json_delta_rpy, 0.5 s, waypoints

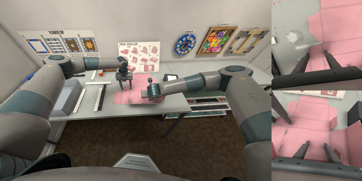R 604 -42 819, 51 5 -86, 10 -100 0, 66. L 680 154 818, 1 -5 -100, 12 -99 5, 67. Base. Camera 133 10 1415, 66 7 -75, 11 -99 0

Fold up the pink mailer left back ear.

{"right": {"position": {"x": -0.9, "y": -0.8, "z": -8.3}, "rotation": {"roll": 0.0, "pitch": 0.7, "yaw": 0.1}}, "left": {"position": {"x": 3.3, "y": -26.0, "z": 41.0}, "rotation": {"roll": -4.5, "pitch": -0.5, "yaw": 0.1}, "grip": 0.52}}
